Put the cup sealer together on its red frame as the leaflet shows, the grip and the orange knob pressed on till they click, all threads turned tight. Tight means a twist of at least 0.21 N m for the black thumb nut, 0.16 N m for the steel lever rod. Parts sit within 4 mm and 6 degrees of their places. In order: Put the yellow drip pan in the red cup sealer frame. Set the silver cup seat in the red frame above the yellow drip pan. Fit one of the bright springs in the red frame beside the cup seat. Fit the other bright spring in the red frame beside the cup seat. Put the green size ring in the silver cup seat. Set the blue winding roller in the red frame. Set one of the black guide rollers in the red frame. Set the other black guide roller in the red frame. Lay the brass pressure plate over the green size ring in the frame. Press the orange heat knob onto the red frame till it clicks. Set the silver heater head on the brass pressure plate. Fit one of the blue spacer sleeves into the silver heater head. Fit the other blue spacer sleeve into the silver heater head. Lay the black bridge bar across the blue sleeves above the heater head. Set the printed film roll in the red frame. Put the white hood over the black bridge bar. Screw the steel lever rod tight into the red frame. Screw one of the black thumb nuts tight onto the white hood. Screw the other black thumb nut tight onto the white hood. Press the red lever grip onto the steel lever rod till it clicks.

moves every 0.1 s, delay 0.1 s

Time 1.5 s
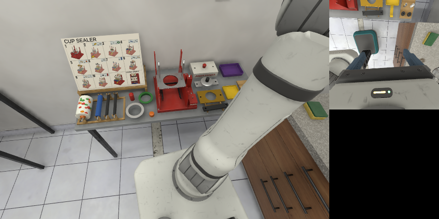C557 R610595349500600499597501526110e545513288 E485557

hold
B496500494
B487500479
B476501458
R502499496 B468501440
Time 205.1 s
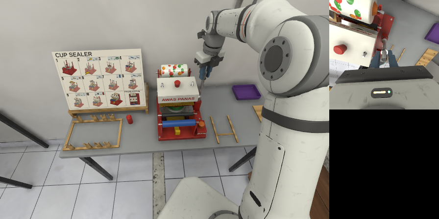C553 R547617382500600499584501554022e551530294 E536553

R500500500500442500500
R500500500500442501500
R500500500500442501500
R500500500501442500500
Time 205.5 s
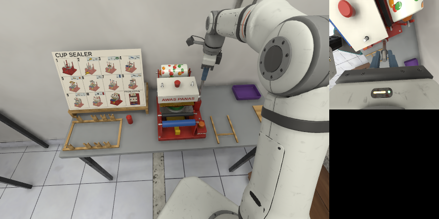C553 R546617382500600499516501599022e551530294 E536553

R500500500501442500500
R500499499500442500500
R501500500500442500500
R500500500500442500500
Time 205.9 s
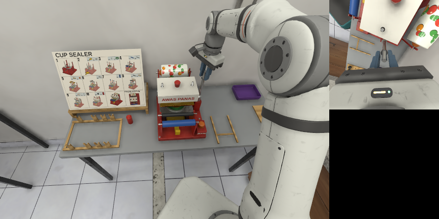C553 R547617382500600499438501578022e551530294 E536553

R500500500500446500485
R500499500500466500500
R500500500500492500500
R500500500500522500500
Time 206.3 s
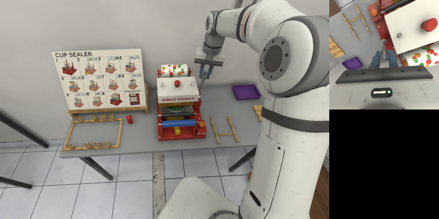C553 R547617382500600499402501520018e551530294 E536553

R500500500500545500500
R500500500500556500500
R500500500500558500500
R500500500500558500500
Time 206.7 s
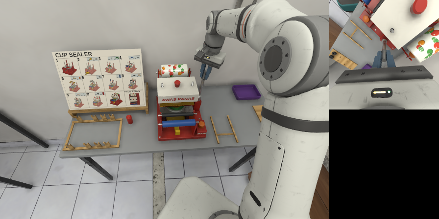C553 R547617382500600499424501565013e551530294 E536553

R500500499500558500500
R500500499500558500500
R500500499500558500500
R500500499500558500500
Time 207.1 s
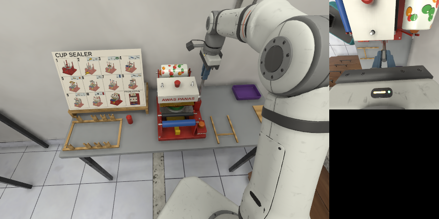C553 R547617382500600499497501600013e551530294 E536553

R500500499499558500500
R500500499499558500500
R500500499499558500500
R500500499499557500500
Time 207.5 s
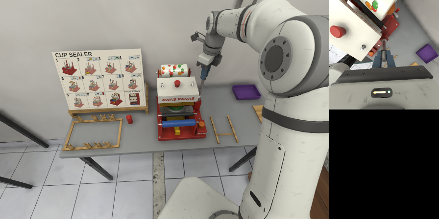C553 R547617382500600500572500569013e551530294 E536553

R500500499499557500500
R500500499499558500500
R500500499499558500500
R500500499499558500500
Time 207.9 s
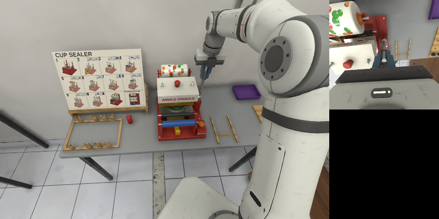C553 R547617382500600500600500494013e551530294 E536553

R500500499499558501500
R500500499499558501500
R499500499499558500500
R499500499500558500500
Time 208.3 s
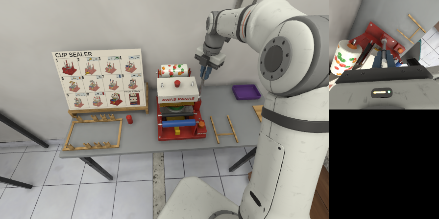C553 R547617382500600499563499422013e551530294 E536553

R500500499500558500500
R499500499500558500500
R499500499500558500500
R499500499500558500500
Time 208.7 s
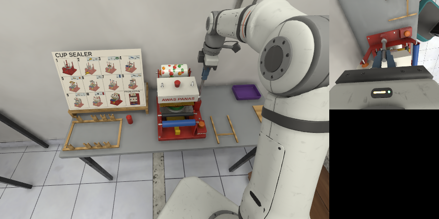C553 R547617382500600499495499400013e551530294 E536553

R499500499500558500500
R500500499500558500500
R500500500499554500500
R500500500499535500500
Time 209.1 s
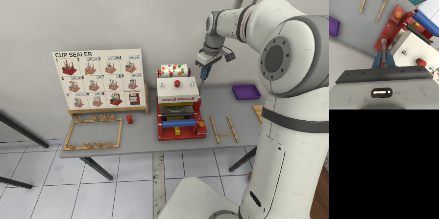C553 R547617382500600499417500445013e551530294 E536553

hold
R500500499500502500500
hold
hold
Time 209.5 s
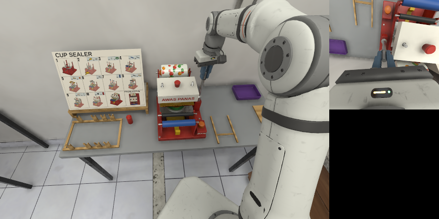C553 R547617382500600499404500472013e551530294 E536553

R500500500500499500510
R500500500500495500509
R500500500500476500500
R500500500500455500500
R500500500500444500500
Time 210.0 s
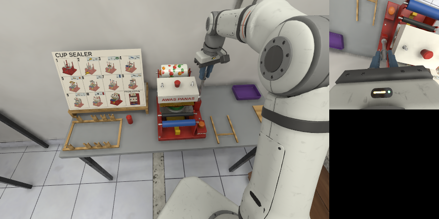C553 R547617382500600499413500451022e551530294 E536553

R500500500500443500500
R500499500500443500500
R500499500500442500500
R500500500500442500500
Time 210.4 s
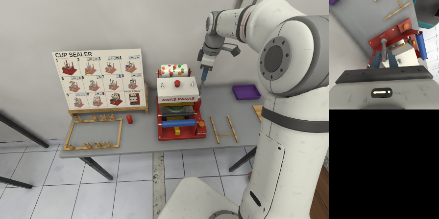C553 R547617382500600499476499403022e551530294 E536553

R500500500500442501500
R500500499500442501500
R500500499500442500500
R500500500500442500500
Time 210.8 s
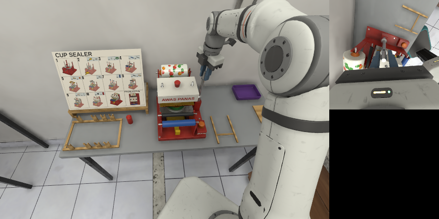C553 R547617382500600499556499417022e551530294 E536553

R499500500500442500500
R500500500500443500500
R500499500501443500500
R500499500500442500500
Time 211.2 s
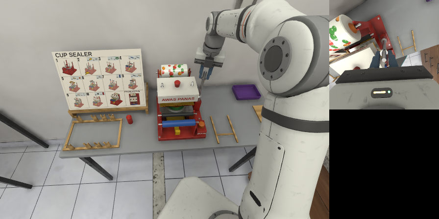C553 R547617382500600499599500485022e551530294 E536553

R500500500500442500500
R500500500500442500500
R500500500500442500500
R500499500500442500500
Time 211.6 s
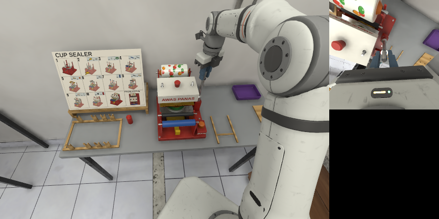C553 R547617382500600499578501563022e551530294 E536553

R500500500500442500500
R500500500501442500500
R500500499501443500500
R500499499500443500500
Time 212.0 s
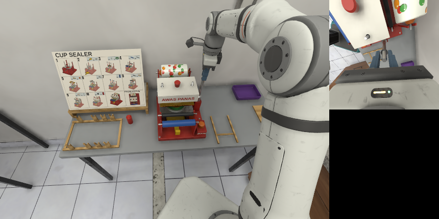C553 R547617382500600499506501600022e551530294 E536553

R500500500500442500500
R500500500500442500500
R500500500500442500500
R500499500500442500500
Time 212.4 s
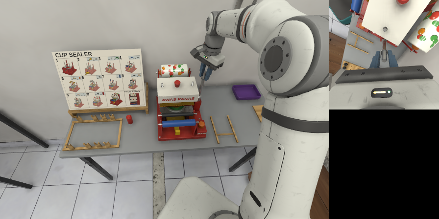C553 R547617382500600499430501572022e551530294 E536553

R500500500500446500485
R500500500500466500500
R500500500500492500500
R500500500500522500500
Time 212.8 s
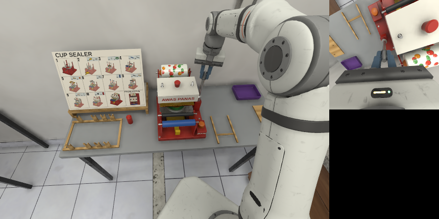C553 R547617382500600499402501520016e551530294 E536553

R500500500500545500500
R500500500500556500500
R500500500500558500500
R500500500500558500500
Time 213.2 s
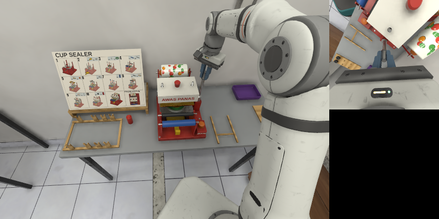C553 R547617382500600499432501573013e551530294 E536553

R500500500500558500500
R500500499500558500500
R501500499500558500500
R501500499500558500500
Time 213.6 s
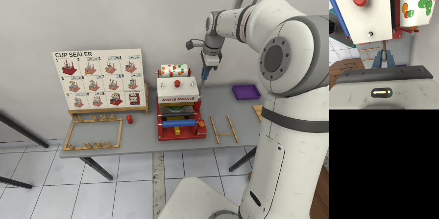C553 R546617382500600499498501600013e551530294 E536553

R501500499500558500500
R501500499499558500500
R500500499499558500500
R500500499499558500500
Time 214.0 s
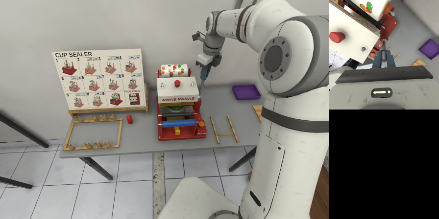C553 R547617382500600499579500561013e551530294 E536553

R500500498499557500500
R500500498499557500500
R500500498499558500500
R500500498499558500500
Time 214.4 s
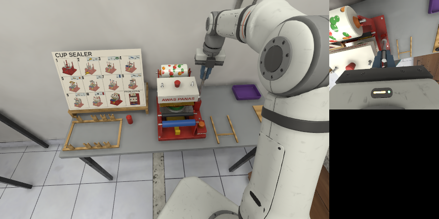C553 R547618382500600500599500484013e551530294 E536553

R500500498499558500500
R500500498499558500500
R499500499499558500500
R499500499499558501500
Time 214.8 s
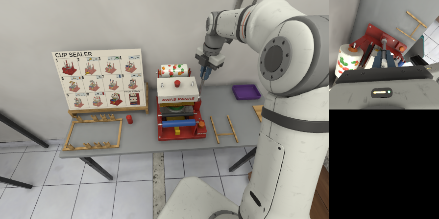C553 R547618382500600499563499422013e551530294 E536553

R499500499500558501500
R499500499500558500500
R499500499500558500500
R499500499500558500500
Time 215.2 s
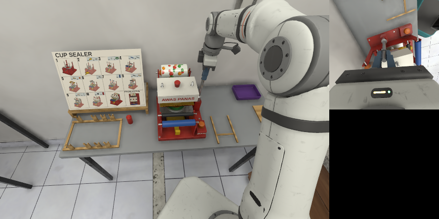C553 R547618382500600499474499403013e551530294 E536553

R499500499500558500500
R499500500500558500500
R499500500500554500500
R500500500500535500500
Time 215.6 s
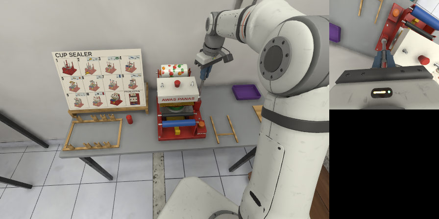C553 R547618382500600499417500445013e551530294 E536553

hold
hold
hold
R500500500500499500510
R500500500500495500509
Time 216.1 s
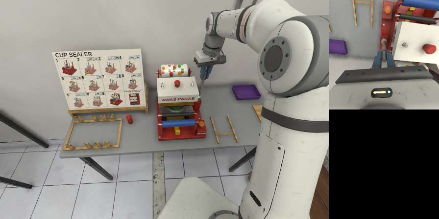C553 R547618382500600499404500473013e551530294 E536553

R500500500500478500500
R500500500500459500500
R500499500500449500500
R500499500500447500500
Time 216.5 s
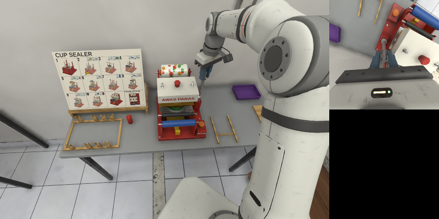C553 R547618382500600499416500445022e551530294 E536553

R500500500500447501500
R500500499500447501500
R500500499500447500500
R500500500500447500500
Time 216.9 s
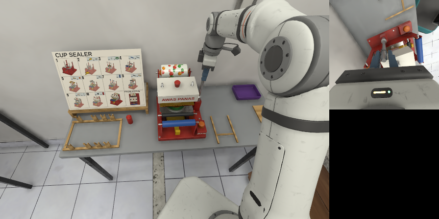C553 R547618382500600499486499401022e551530294 E536553

R499500500500447500500
R500500500500447500500
R500499500500447500500
R500499500500447500500
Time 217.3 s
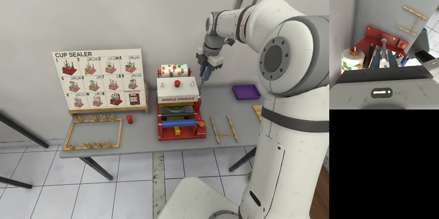C553 R547618382500600499551499414022e551530294 E536553

R500500500500447500500
R500500500500447500500
R500500500500447500500
R500500500500447501500
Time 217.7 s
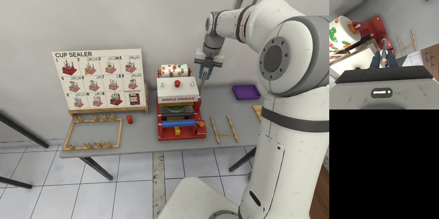C553 R547618382500600499596499473022e551530294 E536553

R500500500500447501500
R500500500501447500500
R500500500501446500500
R500499499500446500500
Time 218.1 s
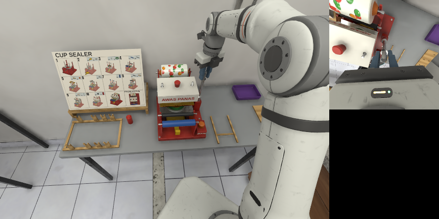C553 R547618382500600499589501547022e551530294 E536553

R500499499500447500500
R500500500500451500478
R500500500500469500500
R500500500500492500500
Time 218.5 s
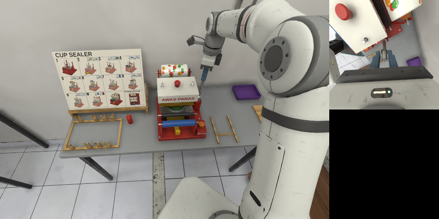C553 R547618382500600499527501596017e551530294 E536553

R500500499500518500500
R500500499500537500500
R500500499500547500500
R500500499500549500500
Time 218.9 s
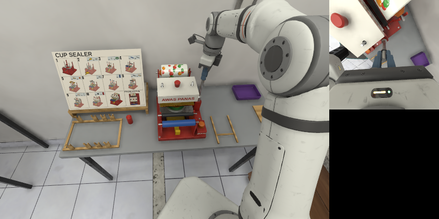C553 R547618382500600499555501584013e551530294 E536553

R500500499499548500500
R500500499499548500500
R500500499499548500500
R500500499499548500500
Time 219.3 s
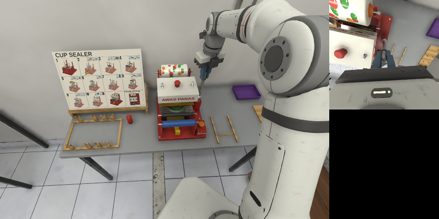C553 R547618382500600500593500537013e551530294 E536553

R500500499499548500500
R500500500500546500500
R500500500500534500500
R500500500500519500500
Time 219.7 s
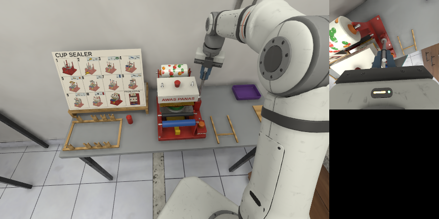C553 R547618382500600499594499466014e551530294 E536553

hold
R500500500500502500500
hold
hold
R500500500500501500516
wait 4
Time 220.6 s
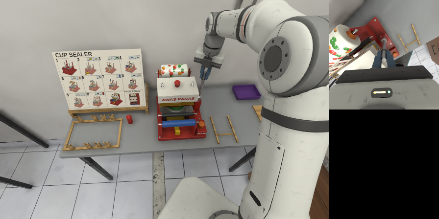C553 R547618382500600499590499456013e551530294 E536553

hold
hold
hold
hold
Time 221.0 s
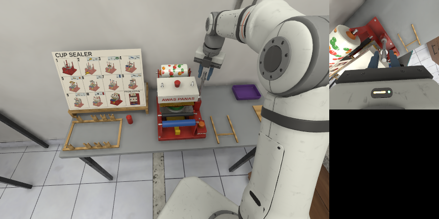C553 R547618382500600499590499456029e551530294 E536553

hold
R500491500
R500482499
R501472499
R503468498500499500500
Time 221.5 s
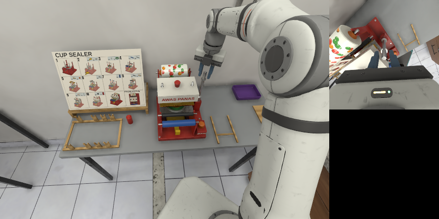C553 R547614382500600499590499456029e551529293 E536553

R509472497500496500500
R517483494500492500516
R529496491500487500500
R538508487500483500500
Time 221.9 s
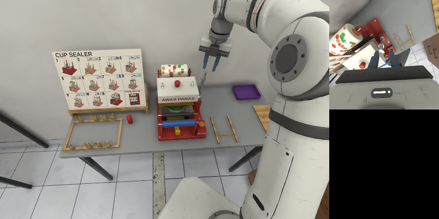C553 R550604381500600499592500461029e552527290 E536553

R544519484501481500500
R546525482501480500500
R545529481500480499500
R543531482500480499500
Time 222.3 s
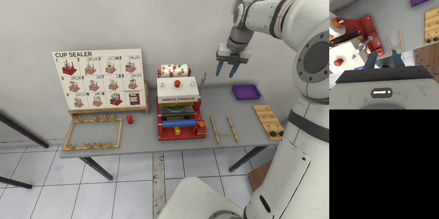C553 R565609376500600500598500483045e559525286 E536553

R542531483500480499500
R543531482500480499500
R543532482500480499500
R543533482500480500500
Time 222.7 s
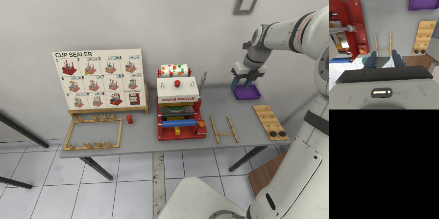C553 R585623367500600500599500515045e565525285 E536553

R543532482500480500500
R543532482500480499500
R543533482500479499500
R543533482500479499500
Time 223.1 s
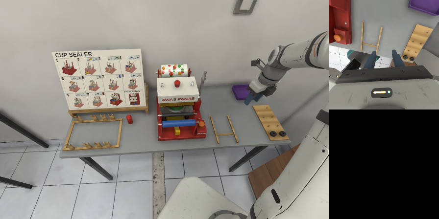C553 R603637360500600500590500543045e574528287 E536553

R543533481500480499500
R543533481500480499500
R544533482500480499500
R544533482500480500500
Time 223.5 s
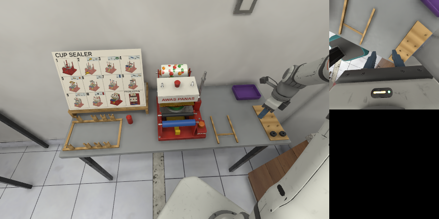C553 R621651352500600500574500567045e585533290 E536553

R543532482500480500500
R540531482500481499500
R531524487500485499500
R520516491500490499500
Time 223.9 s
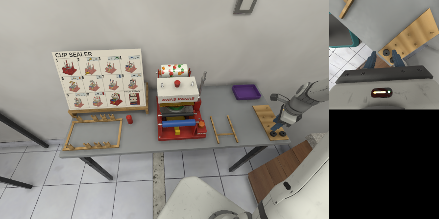C553 R637663346499600500555500584045e598541292 E536553

R510507496500495499500
hold
hold
hold
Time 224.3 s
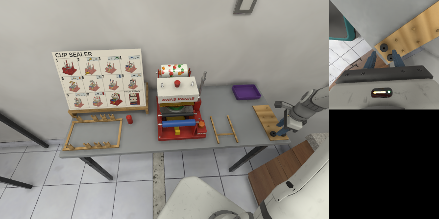C553 R645669343500600500543500590045e602544292 E536553

hold
R500508500
R499517500
R500525500
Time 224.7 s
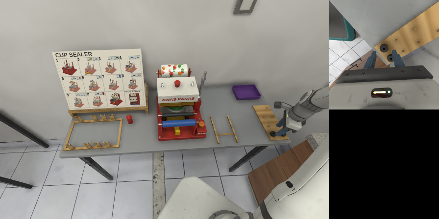C553 R645670343500600500544500590045e602545293 E536553

R500526500
R500521500
R500513500
hold
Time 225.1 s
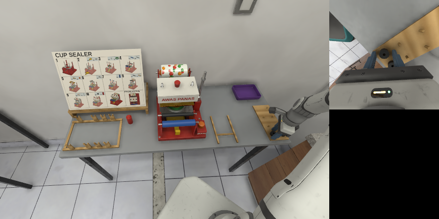C553 R644680343500600500544500590045e605550296 E536553

R500501500
hold
R500500500500500500473
hold
hold
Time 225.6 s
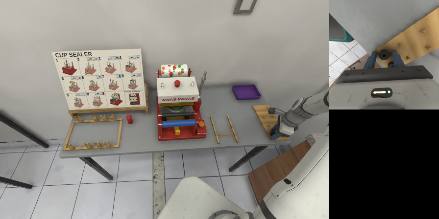C553 R645681343500600500544500590044e605551297 E536553

hold
hold
hold
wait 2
R499491500
